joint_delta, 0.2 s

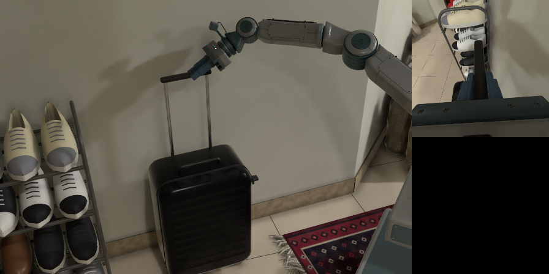R joints 27 66 68 47 -16 46 -51, 863 74 799, 56 64 -52, 75 -66 0, 22. Torso joints 195. Camera 14 1352 1587, 45 -70 -56, -86 -51 -5

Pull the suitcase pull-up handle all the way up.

R475478498438506546511478
